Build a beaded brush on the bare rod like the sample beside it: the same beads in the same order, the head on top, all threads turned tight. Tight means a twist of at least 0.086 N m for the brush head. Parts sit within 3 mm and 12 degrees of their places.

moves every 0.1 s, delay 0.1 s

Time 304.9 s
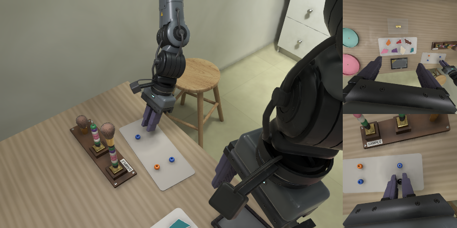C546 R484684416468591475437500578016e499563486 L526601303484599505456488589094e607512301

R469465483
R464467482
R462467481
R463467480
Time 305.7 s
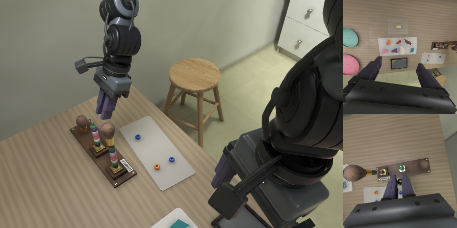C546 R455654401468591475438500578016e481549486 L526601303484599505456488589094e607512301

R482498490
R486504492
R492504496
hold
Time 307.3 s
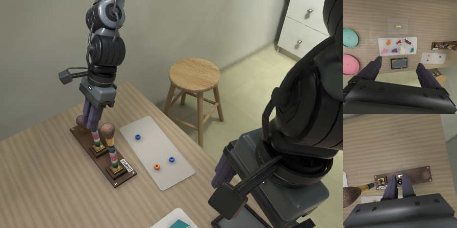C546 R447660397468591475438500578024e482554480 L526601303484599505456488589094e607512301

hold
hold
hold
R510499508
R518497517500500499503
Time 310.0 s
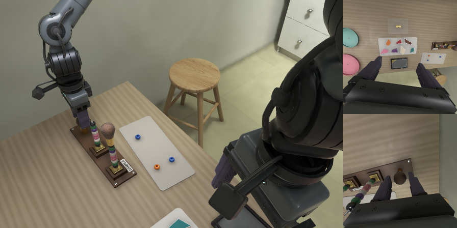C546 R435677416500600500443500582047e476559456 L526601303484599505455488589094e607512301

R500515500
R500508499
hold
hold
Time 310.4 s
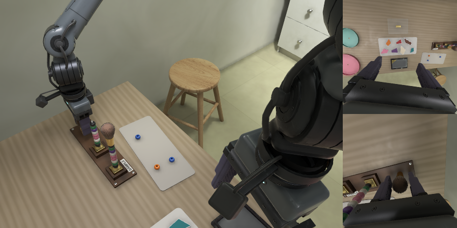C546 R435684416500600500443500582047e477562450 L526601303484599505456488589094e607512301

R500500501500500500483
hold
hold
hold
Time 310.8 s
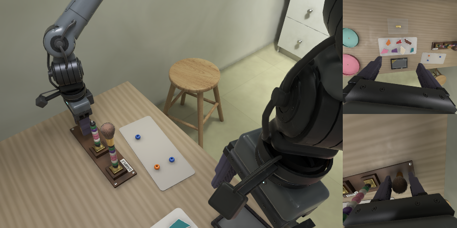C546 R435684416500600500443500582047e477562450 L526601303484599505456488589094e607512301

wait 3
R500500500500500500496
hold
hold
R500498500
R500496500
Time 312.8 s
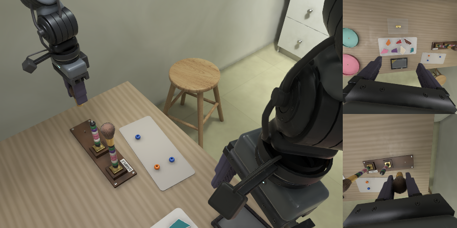C546 R440647409500600500432500573033e470547470 L526601303484599505456488589094e607512301

R518501478500495500500
R513503484500496500500
R509505489
R507506491500499499500
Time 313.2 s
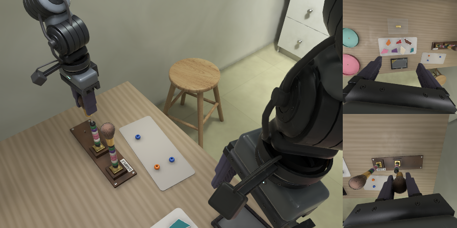C546 R448648400500600500427500569033e471550465 L526601303484599505456488589094e607512301

R504503495500499500500
hold
hold
R500500500
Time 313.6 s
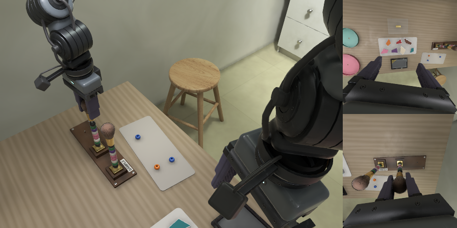C546 R449649398500600500427500568033e472552464 L526601303484599505456488589094e607512301

hold
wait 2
R499502500
R499503499
R500504499
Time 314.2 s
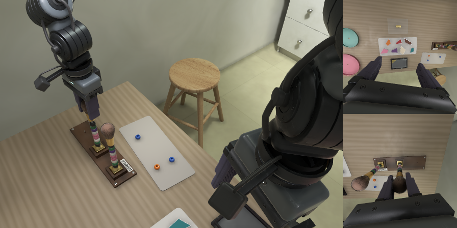C546 R449650398500600500427500568033e472552463 L526601303484599505456488589094e607512301

R500505500
R500506500
R499505500
hold
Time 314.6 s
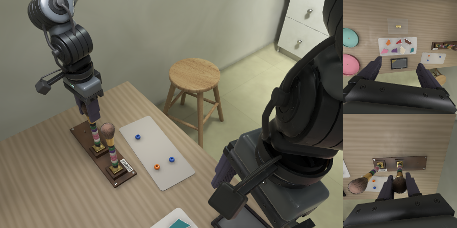C546 R449652398500600500427500568033e472553463 L526601303484599505456488589094e607512301

R500502500
hold
hold
R501502501500522500500e507508501
R501501501500544500500
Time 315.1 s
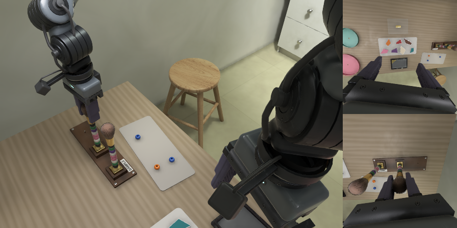C546 R449652398500600500430500571033e472553462 L526601303484599505456488589094e607512301

R501501501500551500500
R500501501500552499500
R500501501500552499500e515515499
R501501500500552500500
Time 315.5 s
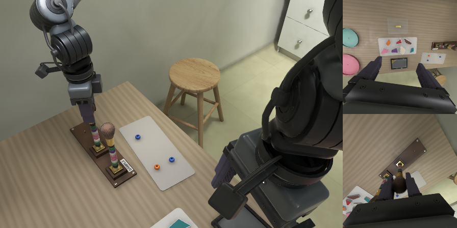C546 R449652398500600500499500600033e477558463 L526601303484599505456488589094e607512301

R502501500500552500500
R501501501500552500500
R500501501500552500500
R500501500500552500500e519515494
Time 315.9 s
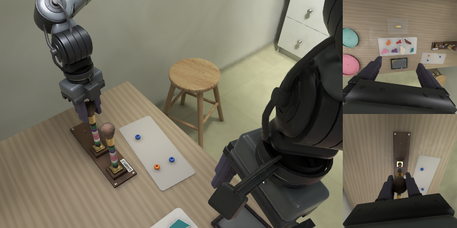C546 R449652398500600500570500572033e483564462 L526601303484599505456488589094e607512301

R500501500500552500500
R500501500500552500500
R500501501501551500500
R500501501501551500500
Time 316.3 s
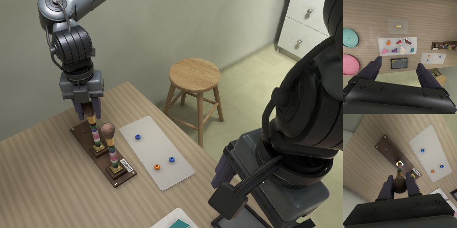C546 R449652398500600500600500501033e491570459 L526601303484599505456488589094e607512301

R500501500500552500500e523515487
R500501500500552500500
R501501500500552500500
R500501500500551500500
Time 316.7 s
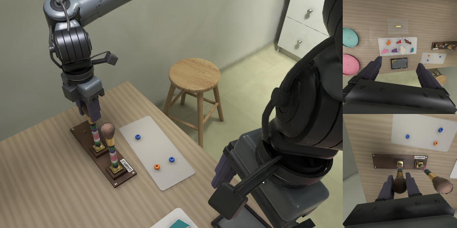C546 R449652398500600500572500430033e500576454 L526601303484599505456488589094e607512301

R500501500500551500500
R500501500500552500500
R501501500500552500500
R501501500500551500500
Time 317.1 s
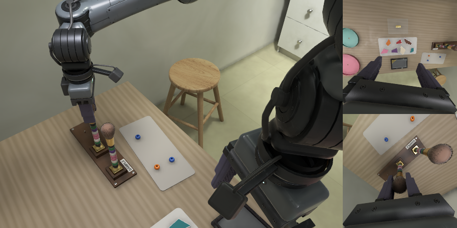C546 R449652398500600500502500400033e511581447 L526601303484599505456488589094e607512301

R500501500500551500500
R500501501500552501500
R500501501500552501500
R500501500500551500500
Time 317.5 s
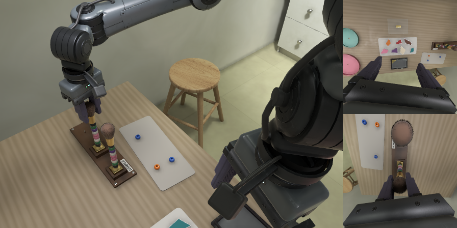C546 R449652398500600500431500428033e521583442 L526601303484599505456488589094e607512301

R500501500500551500500
R500501500500552501500
R500501500500552501500
R500501500500551500500
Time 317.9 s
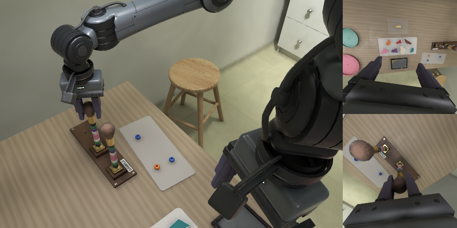C546 R449652398500600499400500498033e527584441 L526601303484599505456488589094e607512301

R500501500500551500500
R500501500501552500500
R500501500501552500500e500499490
R500501500500548500500
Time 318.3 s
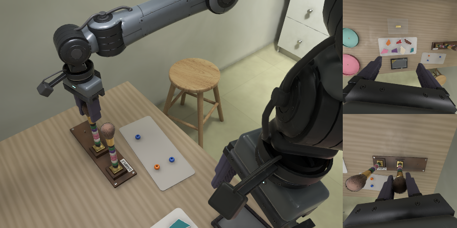C546 R449652399500600500428500569033e529584439 L526601303484599505456488589094e607512301

R501500500500529500500e497499489
R500500501500510500500
hold
hold
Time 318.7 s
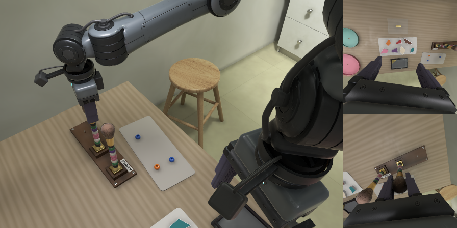C546 R449652399500600499457500590033e529584434 L526601303484599505456488589094e607512301

R500500500501500500510
R500500500501500500509
hold
hold
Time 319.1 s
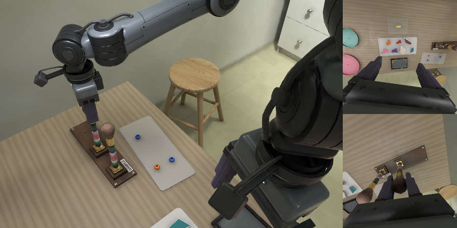C546 R449652399500600500457500590041e529584435 L526601303484599505456488589094e607512301

R500500500500496500500
R500500500500477500500
R500500500500457500500
R500500500500447500500
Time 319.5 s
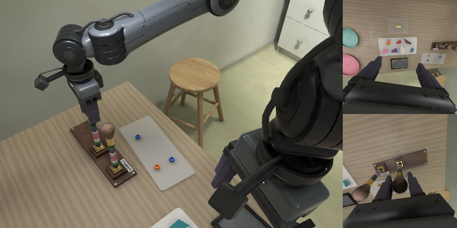C546 R449653399500600500437500577042e529584435 L526601303484599505456488589094e607512301

R499500500499446500500
R499500500499446500500
R500500500500446500500
R500500500500446500500
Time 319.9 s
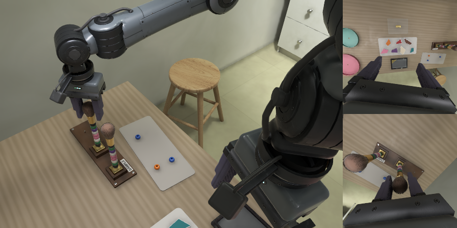C546 R449653398500600500400500506042e529584438 L526601303484599505456488589094e607512301

R500500500499446500500
R500500500499446500500
R500500500500446500500e491499504
R500500500500446500500
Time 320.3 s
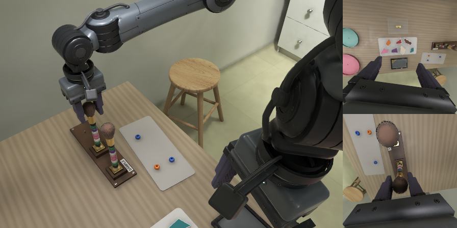C546 R449653398500600500428500430042e528584440 L526601303484599505456488589094e607512301

R500500500500446499500
R501500499500446499500
R500500499500446500500
R499500500500446500500e481497506
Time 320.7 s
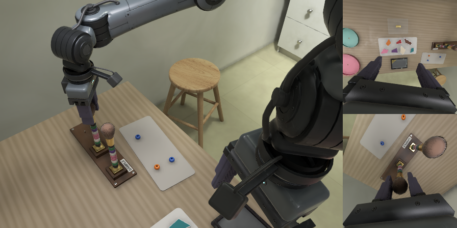C546 R449652398500600500503500400042e523584442 L526601303484599505456488589094e607512301

R500500500500446500500
R499499500500446499500
R500501500500447499500
R500500500500447500500e472491515
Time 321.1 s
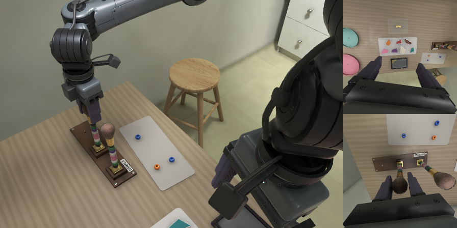C546 R449652398500600500569500427042e515582445 L526601303484599505456488589094e607512301

R500500501500446500500
R500500501500446499500
R500500500500446499500
R500500500500446499500
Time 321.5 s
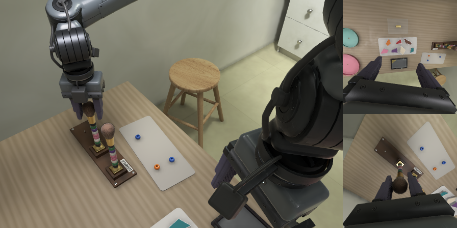C546 R449652398500600500599500511042e502577453 L526601303484599505456488589094e607512301

R500500500500446500500e479487512
R500500499499446500500
R501500499499446499500
R499499500500446500500
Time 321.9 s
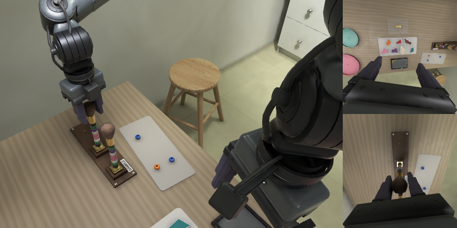C546 R449653398500600500559500581042e492571459 L526601303484599505456488589094e607512301

R499500500500446500500e483487506
R501500500500446500500
R501500500500446500500
R499499500500446500500
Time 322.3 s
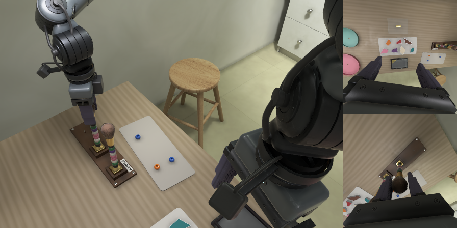C546 R449653399500600500481500598042e484565462 L526601303484599505456488589094e607512301

R499500499499446499500e486487502
R500500500499446499500
R500500500500449500500
R500499500500468500500
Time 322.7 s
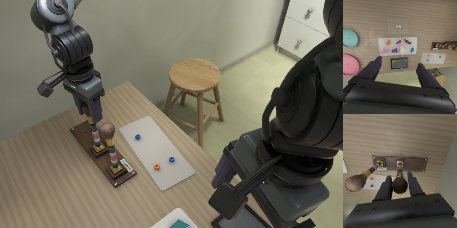C546 R449653399500600500415500553042e477558463 L526601303484599505456488589094e607512301

hold
R501501500500499500500
R500501500500500500488
hold
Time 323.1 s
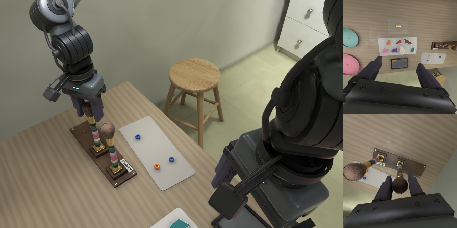C546 R449653398500600500407500536042e475556463 L526601303484599505456488589094e607512301

hold
hold
hold
hold
R500500500500523500496e508507501
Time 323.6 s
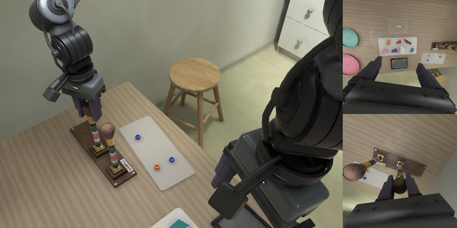C546 R449653398500600500407500536033e475556463 L526601303484599505456488589094e607512301

R500500500500546500500
R500500500500554500500
R500500500500554500500e515515498
R500500500500555500500
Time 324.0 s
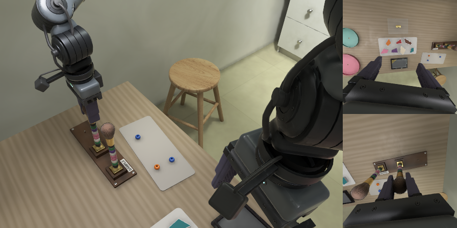C546 R449653398500600500448501585033e479560463 L526601303484599505456488589094e607512301

R500500500500555500500
R500500500500554500500e518515494
R500500500500554500500
R500500500500554500500
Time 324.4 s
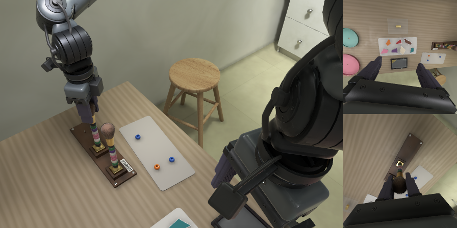C546 R449653398500600500527500596033e486567461 L526601303484599505456488589094e607512301

R499500500501555500500e520514490
R500500500501554500500
R501500500500554500500
R500500500500554500500e524515486
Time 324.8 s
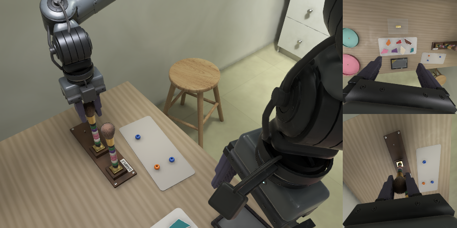C546 R449653398500600500589500545033e495573457 L526601303484599505456488589094e607512301

R500500500500554500500
R500500499500555500500
R500500500500554500500
R500500500500554499500
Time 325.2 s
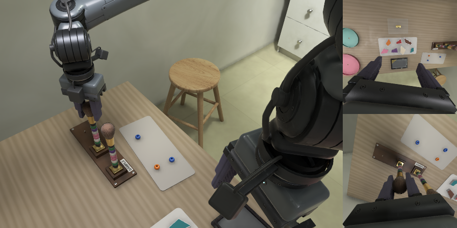C546 R449653398500600500593500464033e506579451 L526601303484599505456488589094e607512301

R500500500500554499500
R500500499500554500500
R500500499500554500500
R500500500500554500500
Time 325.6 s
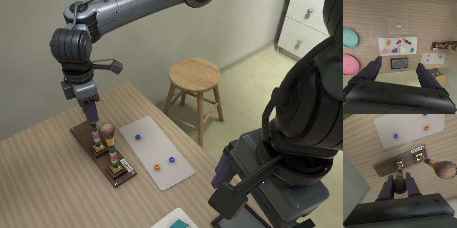C546 R449653398501600500537500407033e517582444 L526601303484599505456488589094e607512301

R500500500500554501500
R500500500500554501500
R500500500500553501500
R500500500500553500500
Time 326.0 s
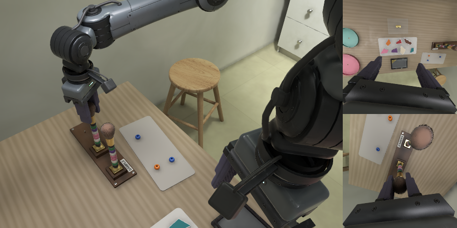C546 R449653398501600500465500406033e524584441 L526601303484599505456488589094e607512301

R500500500500554500500
R500500500500554500500
R500500500501554500500
R500500500501554500500
